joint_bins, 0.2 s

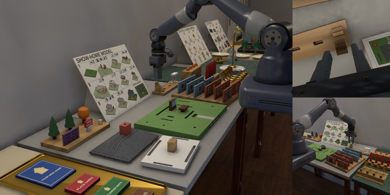R joints 14 68 53 0 59 -14, 646 -143 89, 1 0 -100, 0 100 0, 39. Torso joints 591. Base. Camera -65 1354 509, 44 -84 -30, -89 -46 -1

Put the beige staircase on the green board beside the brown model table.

128 129 128 128 128 128 90 128 128 128 128
